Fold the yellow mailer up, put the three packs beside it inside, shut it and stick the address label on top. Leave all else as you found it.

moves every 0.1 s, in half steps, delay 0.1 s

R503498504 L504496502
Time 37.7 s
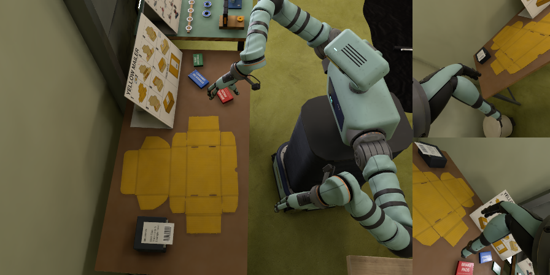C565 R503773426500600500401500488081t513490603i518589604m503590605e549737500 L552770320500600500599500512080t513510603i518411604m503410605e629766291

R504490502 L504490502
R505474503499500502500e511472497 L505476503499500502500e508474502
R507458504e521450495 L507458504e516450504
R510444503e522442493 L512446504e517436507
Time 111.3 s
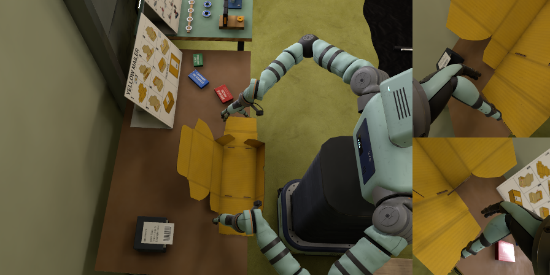C565 R516828431511599501401511493081t513489603i518589604m503590605e591777482 L504828319511599497596488473080t513511603i518411604m504410605e569782255

R523492513477512517500 L570452524
R527490514475514522500 L578450537500498496500
R525492515475516524500 L573458550500496496500
R523494515473516524500 L556476569498496496500
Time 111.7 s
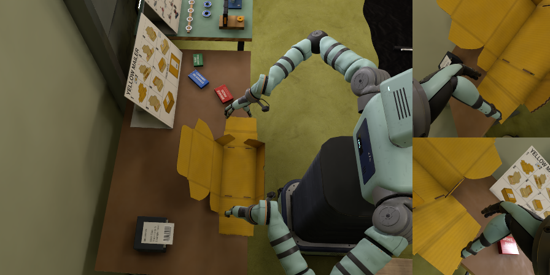C565 R520827434495598483400495503081t513489603i518589604m503590605e603778488 L520819327513599497596487475080t513511603i518411604m504410605e568778254

R523494515473514522500 L543490586500496496500
R523494515475514522500 L538496592500496496500
R523494515475514521500 L537496592500496496500
R525494513473514522500 L539496592
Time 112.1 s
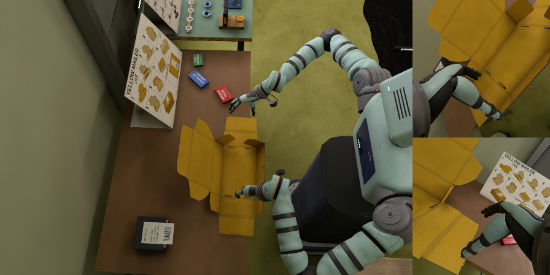C565 R524826437477591465403481516081t513489603i518589604m503590605e618781491 L528818347515599496596484478080t513511603i518411604m504410605e558779270

R525494511473516524500 L539496590500496498500
R523494511473516524500 L541498590500496498500
R523496513475514521500 L537508582500496498500
R523496513475514521500 L523542551e505534552
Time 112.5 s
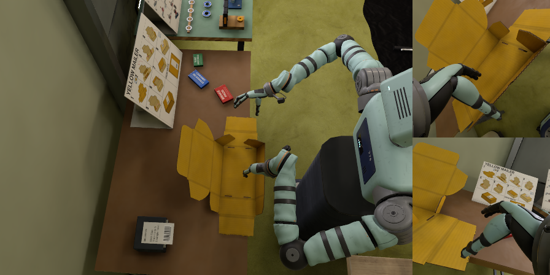C565 R529824439458577452410470531081t513489603i518589604m503590605e633791488 L537819367517598496597482481080t513511603i518411604m504410605e551779289

R523496511473516524500 L507572518
R522498507473516524500 L494576500
R521500509475516523500 L486566497
R517502509475516521500 L486546497
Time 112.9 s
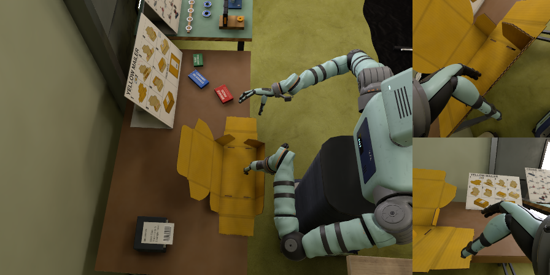C565 R533823441440558444420463548081t513489603i518589604m503590605e648804476 L536835370518598496597482481080t513511603i518411604m504410605e555789292

R517512509475516520500 L492530496
R517542515485510515500
R511572517 L498516496
R494580506 Lt500497501
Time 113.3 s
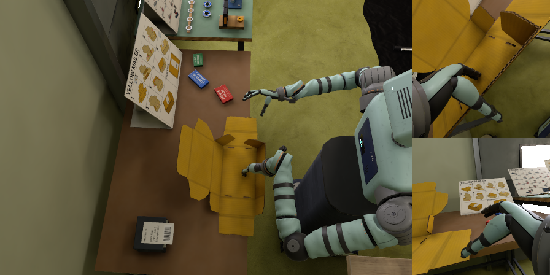C565 R537832445431544443428461557081t513489603i518589604m503590605e655813464 L535837370515599497597484481080t513514602i518411604m503411605e556791292

R477572491 Lt500496502
R467542478 Lt500495502
R462512474 Lt500493502m501498501
R475500481 Lt500492503m501497501
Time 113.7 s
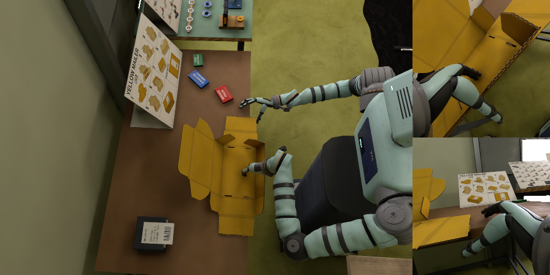C565 R531842441431544443428461557081t513489603i518589604m503590605e648819458 L535837370515599497597485481080t512514602i518411604m503412605e556791292

Lt500492503
L498516496t500492503
Lm501496501
hold
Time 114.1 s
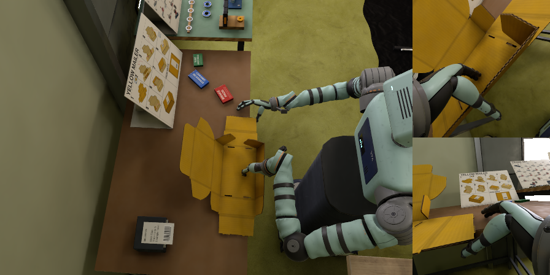C565 R530842440431545443428461557081t513489603i518589604m503590605e647819458 L535837370515599497597485481080t512510603i518411604m503412605e556791292

hold
R494500500 Lt501496501m501495501
R492500500 Lt501497501
Lm502495500
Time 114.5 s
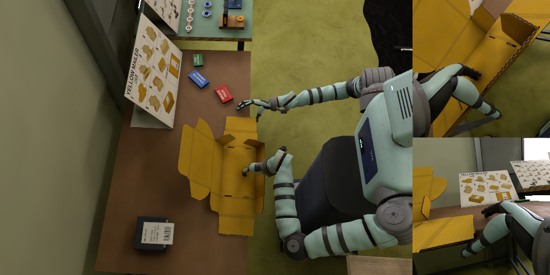C565 R529842440431545443428461557081t513489603i518589604m503590605e647819458 L535837370515599497597485481080t513509604i518411604m503412606e556791292

hold
Lt501496501m502495499
hold
Lm501495499
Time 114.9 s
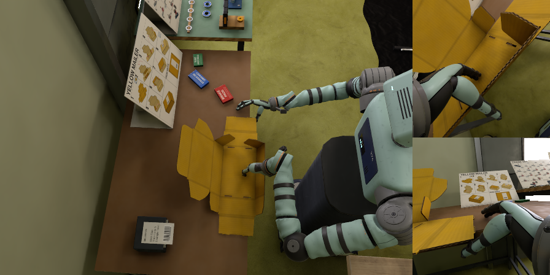C565 R529842440431545443428461557081t513489603i518589604m503590605e647819458 L535837370515599497597485481080t514510603i518411604m503411605e556791292

Lt500497501
Lm501494500
Lt499497501
Lm502493500
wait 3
Lt500496501
hold
hold
Lt499497500m501492499
hold
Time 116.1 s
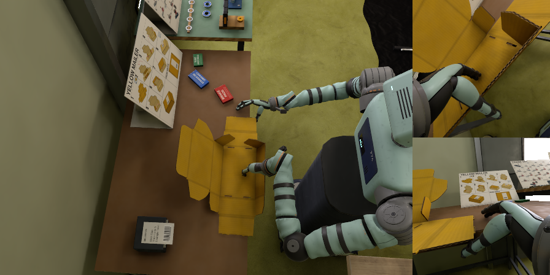C565 R529842440431545443428461557081t513489603i518589604m503590605e647819458 L535837370515599497597485482080t513509603i518411604m504411605e556791292

hold
Lt500498500
Lt500498500m501491499
hold
Lt500499500m501490499
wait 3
Lm501489499
hold
Lt500499500
Lm502489498
hold
Lm501488498
hold
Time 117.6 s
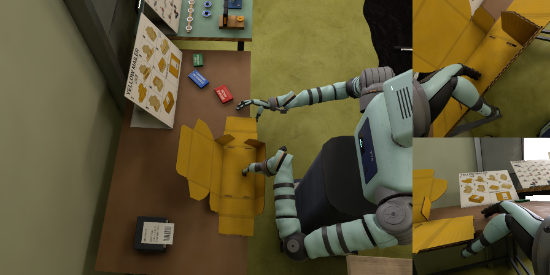C565 R529842440431545443428461557081t513489603i518589604m503590605e647819458 L535837370514599497597485482080t513505603i518411604m503411605e556791292

hold
hold
hold
hold
Lm501487498
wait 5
Lt500500501m502487498
hold
Lm502486498
hold
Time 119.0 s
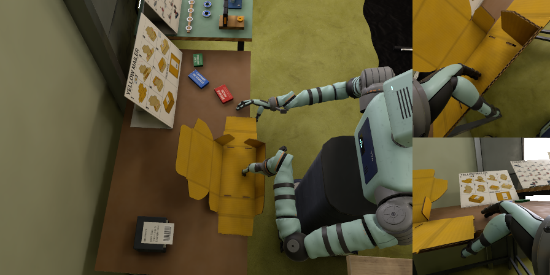C565 R529842440431545443428461557081t513489603i518589604m503590605e647819458 L535837370514599497597486482080t513506604i518411604m504409606e556791292

hold
Lm501488497
Lt500499500
Lm501489497
hold
hold
Lm501489498
hold
hold
Lm501489499
hold
Lm500490499
hold
hold
hold
hold
hold
hold
hold
Lm501491499
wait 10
Lm501492499
hold
hold
hold
Lm500492499
hold
hold
hold
hold
hold
Lm501492500
hold
hold
hold
hold
hold
hold
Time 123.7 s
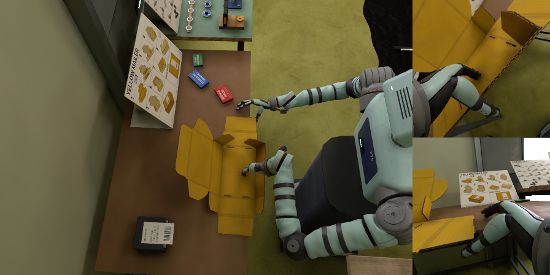C565 R529842440431545443428461557081t513489603i518589604m503590605e647819458 L535837370514599497597486481080t513506604i518411604m504410606e556791292

hold
R498496498
R496480498498506494500 Lm500492499
R492464498495512488500
R492466498487510483500
R492476498479506477500
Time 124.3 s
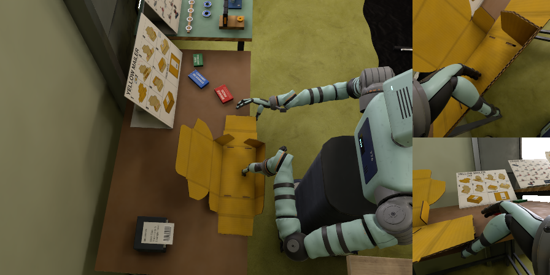C565 R528838440431547445429468562081t512489603i518589604m503590605e647819458 L535837370514599497597486481080t513506604i518411604m503410605e556791292

R492482498477504475500 Lm501493499
R490484495478502473500
R485484489484492473500t501501501 Lm501494499
R483484485488480475500
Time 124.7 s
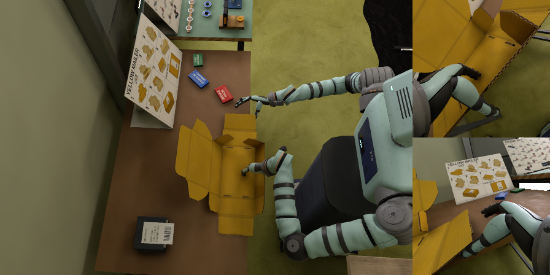C565 R527834439439550438426493567081t512489603i518589604m503590605e641814467 L535837370514599497597486482080t513506604i518411604m503409605e556791292

R483482483492476474500
R481482479492474474500t502502501 Lm501497500
R471486476491474483500
R459488476489474489500 Lm501497501
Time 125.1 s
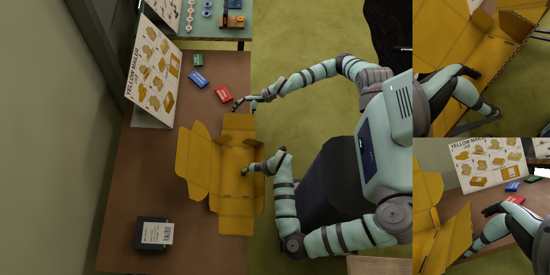C565 R524831435461554425415512552081t512490603i518589604m503590605e627799482 L535837370514599497597486482080t513505604i518411604m503408604e556791292

R454486475488474493500 Lm501498501
R455488477488476493500t503500500
R453488479490476493500 Lm501498501
R455486481490478495500t503499500e437480488 Lm501499502
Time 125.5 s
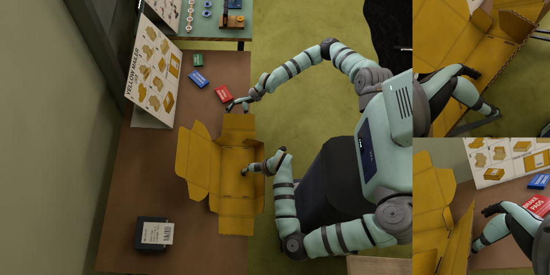C565 R514829429480548415408521533081t512491604i518589604m503590605e608785486 L535837370514599497597486482080t513506604i518411604m503408604e556791292

R473490488492488496500e469502488
R492494492
R500496498500500500500t503500500
Lm501499501
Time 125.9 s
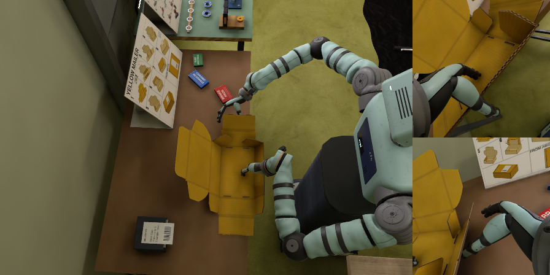C565 R510828427488545411406524525081t513489603i518589604m503590605e604785485 L534837370514599497597486482080t513506604i518411604m503409605e556791292

Lm501500501
hold
hold
R502498496
R502498494t502501500 Lm501501502
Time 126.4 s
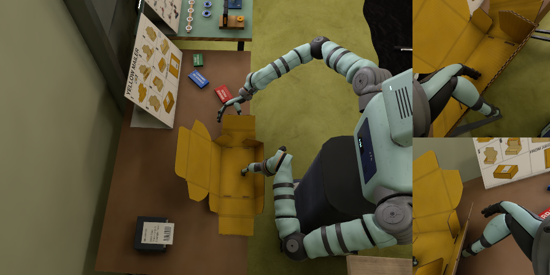C565 R510827427488545411406523525081t514489603i518589604m503590605e604785485 L534837370514599497597486481080t513506604i518411604m503409605e556791292

hold
hold
Rt501501500 Lm502501502
hold
Lm502502502
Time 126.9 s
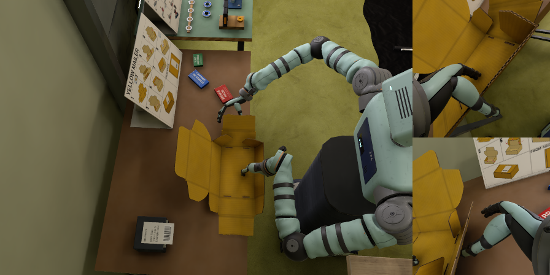C565 R510827427488545411406523525081t513490603i518589604m503590605e604785485 L534837370514599497597486482080t513506604i518411604m503409605e556791292

Rt502500500 Lm501502501
Rt502501500
Rt502502500
hold
Rt501502500 Lm501502502
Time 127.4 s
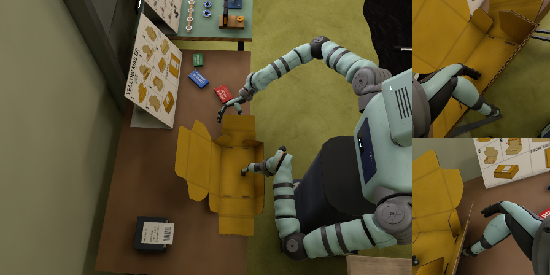C565 R510827427488545411406523525081t513492603i518589604m503590605e604785485 L534837370514599497597486482080t513506604i518411604m503409605e556791292

Rt501502501 Lm501503502
Rt502503501
Rt502502500
hold
Rt502500500
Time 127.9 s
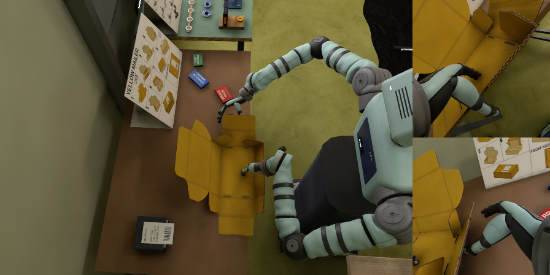C565 R510827427488545411406523525081t514494603i518589604m503590605e604785485 L534837370514599497597486482080t513506604i518411604m503409605e556791292

Lm501504502
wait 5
Lm501505502
hold
hold
hold
hold
Rt501500499
hold
Lm501505502
hold
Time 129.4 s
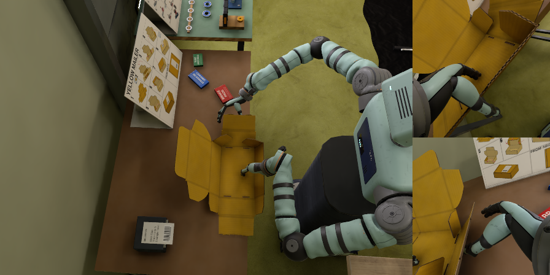C565 R510828427488545411406523525081t513494602i518589604m503590605e604785485 L534837370514599497597486482080t513506604i518411604m504410605e556791292

hold
Lm501506502
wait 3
R487498485491492490500 L503514490500514492500m501506503
R474500467481482483500 L503514484500528492500
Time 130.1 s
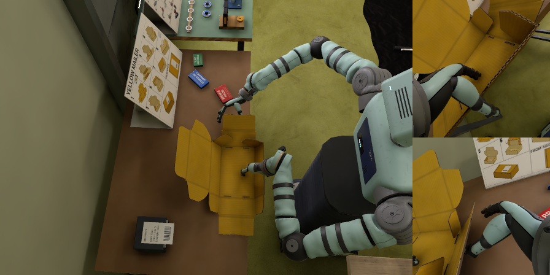C565 R509828425491542410406527522081t513494602i518589604m503590605e602786484 L534837369513599496596486478080t514506604i518411604m503410605e556791291

R470498460479480483500t502500500 L501514482500530492500
R470498462479480483500 L501514482500530492500
R472500466479480481500 L499514482498532492500m502506502
R474500463479482481500 L499514482498532492500
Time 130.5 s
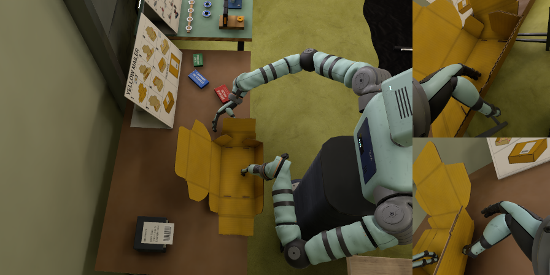C565 R503827417511526404409542500081t513494602i518589604m503590605e591793473 L533837367512599492589486456080t514506604i518411604m503411606e557789285

R476500459481482481500 L499514482500532492500
R477500453483480481500t502500501 L499514482498532492500t499499500
R481500453483478483500e435502420 L499514482498532492500
R487500457485480485500e441500417 L497514482498532492500
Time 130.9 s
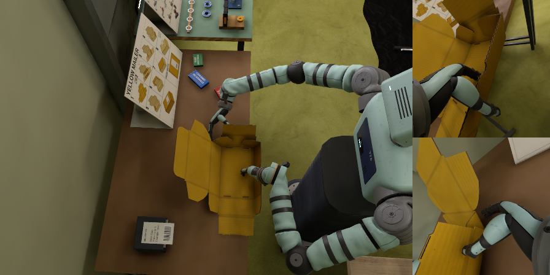C565 R499827408530508405417552479081t513492602i518589604m503590605e577794458 L532837364510599490576486437080t514505604i518411604m503411606e557787280

R502496470493488490500e476504459 L497514482496532492500m502505501
R513490487502498498500t502502500 L497514482496532492500t499500500
R518486497504504500500 L497514484496530492500
R520486497504504498500 L497512486496528494500m502505502
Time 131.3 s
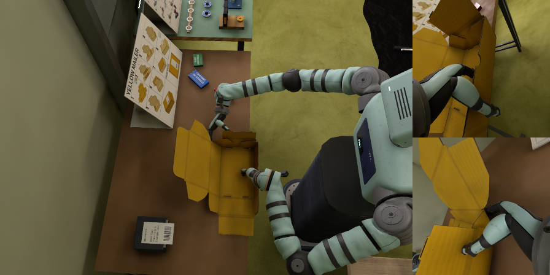C565 R500826404534505406421555474081t515494603i518590604m503590605e577796456 L530837362508599488559486421080t514505604i518411604m503410605e557785276

R518486495502504494500t501500500 L499512488496518494500
R516488493502504492500t499500500
R516490493501502490500
R514490495499502486500m500498500 L504512494496502494500
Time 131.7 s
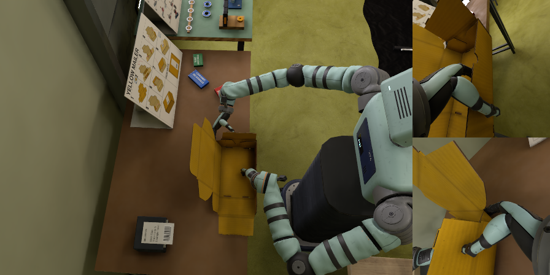C565 R504823404531504405423560477081t514494603i518589604m504592605e581796461 L530837361507599487553486417080t513505604i518411604m503410605e557784276

R514492495499504484500 Lm502505503
R512492493501506484500m499496501
R509494489510512491500m499496501
R509496485518518503500m499495501 L504514492
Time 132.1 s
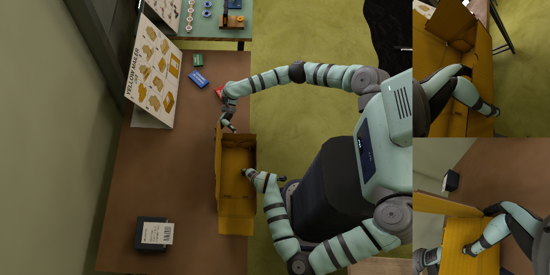C565 R505822402526504403428568484081t514494603i518589604m504591605e583794465 L530837361507599488553486416080t513505604i518411604m503411606e557784276

R509498483520520507500
R509498483521520509500
R509500483519518513500t499500500m499496501 Lm502504502
R509502485515514517500
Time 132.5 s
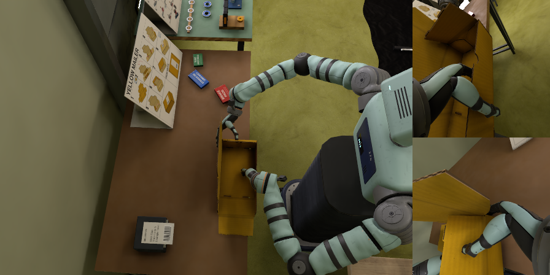C565 R506823400510520403422563505081t515494602i518589604m504590605e588791472 L530837361507599488553486416080t513505604i518411604m504411606e557784275

R509504487513508523500 Lm502503502
R509508489512504527500 Lm502503501
R509510489510502529500t496501500m499497501
R508510492510500529500
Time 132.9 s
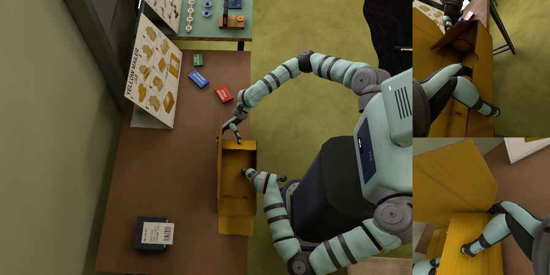C565 R508825398501529404412546513081t517493602i518589604m503589605e592793474 L530837361507599488553486416080t513505604i518411604m504411605e557784276

R496510494505496522500t494501500 Lm502503502
R484510495501494512500
R478512497500492508500m500499500
R476514497498492508500t495502500m501502500
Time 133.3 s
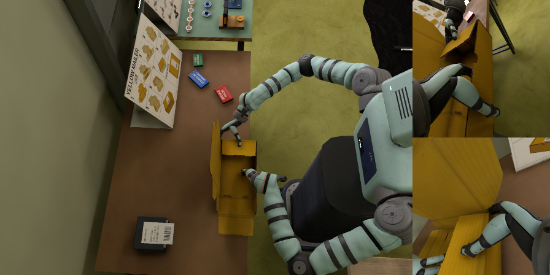C565 R505827397502531405407536510081t515491602i518589604m503587606e591797471 L530837361507599488553486416080t513505604i518411604m504410605e557784276

R484520497498496506500t494503500m501503499
R492522498 Lm501504502
R496516500502500502500
Rt492504500
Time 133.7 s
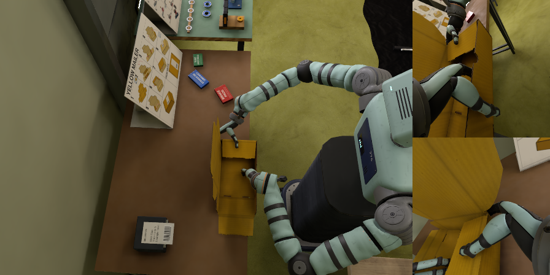C565 R504829397504530405406534507081t518490602i518589604m504590605e590800467 L530837361507599488553486416080t513505604i518411604m503410605e557784276

Rt489505500
hold
Rt488505500
Rt487505500 Lm502505502
Rt486506500
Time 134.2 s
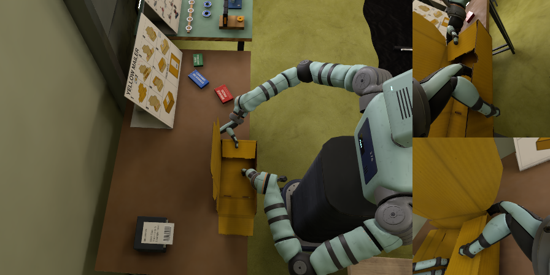C565 R504829397504531405406534507081t518490602i518589604m504590605e590799467 L530837361507599488553486416080t513505604i518411604m503410605e557785276

Rt485506500
Rt485506500
Rt485507500
Rt484507500
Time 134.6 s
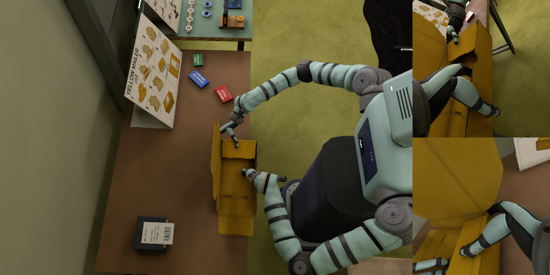C565 R503829397503531405406534508081t516490602i518589604m504590605e590799467 L530837361507599488553486416080t513505604i518411604m503410605e557785276

hold
Rt484507499 Lm502506502
Rt483508499
hold
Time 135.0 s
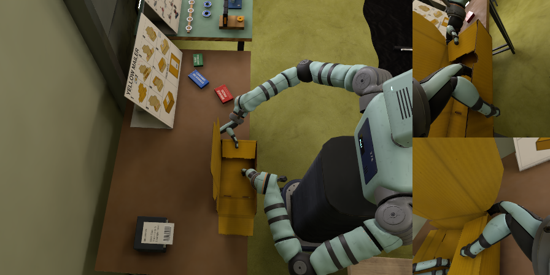C565 R503829397503531405406535508081t514490602i518589604m504590605e590799467 L530837361507599488553486416080t513505604i518411604m504410605e557785276

Rt484507499 Lt501500500
Rt484507499
hold
Rt484507499
Rt483507499 Lt499500500m501507502
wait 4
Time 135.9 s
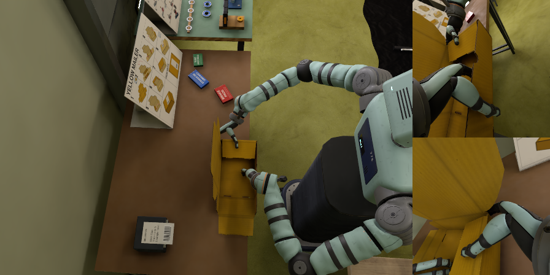C565 R503829397503531405407535508081t513490602i518589604m504590605e590799467 L530837361507599488553486416080t514506604i518411604m503410605e557785276

hold
Rt483507499
hold
Lm502508502
hold
Rt483508498
hold
Rt483507498
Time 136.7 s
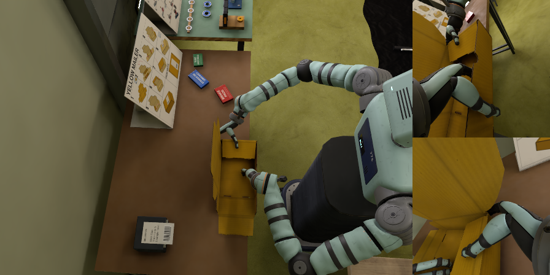C565 R503829397503531405407535508081t512491602i518589604m504590605e590799467 L530837361507599488553486416080t514506604i518411604m503410605e557785276

Rt483507499
hold
Rt484508499
Rt485509499 Lt499499500
Rt486509500 Lm501509502
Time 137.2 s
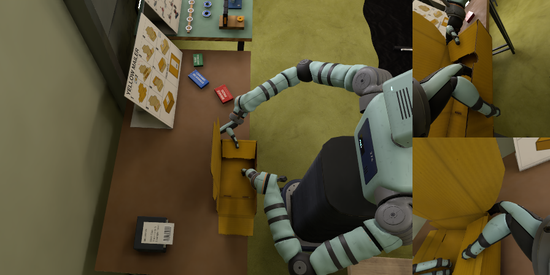C565 R503829397503531405407535508081t511488602i518589604m504590605e590799467 L530837361507599488553486416080t514506604i518411604m504410605e557785276

Rt489509500 Lt499500500
Rt491509501 Lt499500500
Rt493509501
Rt492509501
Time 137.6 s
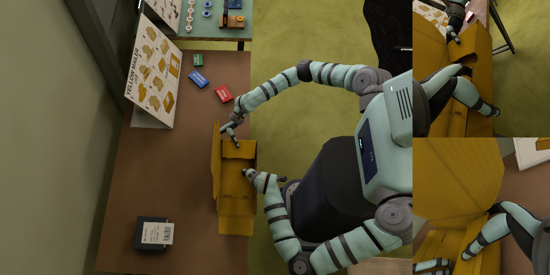C565 R503829397503531405406534508081t512486601i518589604m504590605e590799467 L530837361507599488553486416080t513505604i518411604m503410605e557785276

Rt496508501
Rt493509501
Rt497508502
Rt495507501 Lm502509503
